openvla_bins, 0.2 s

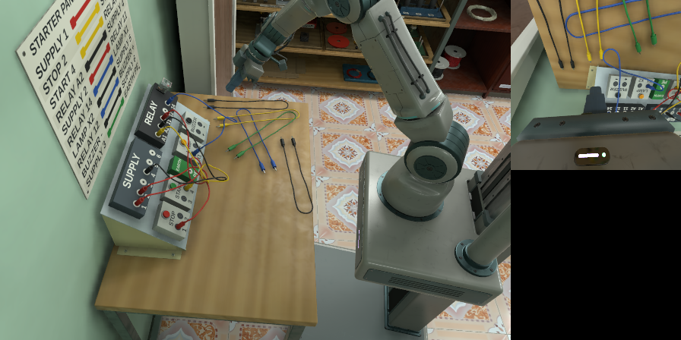R -75 -250 1174, -60 59 54, 20 77 -61, 0. Base. Camera 1692, 6 -64 -77

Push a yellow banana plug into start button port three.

133 143 160 124 110 135 0 128 128 128
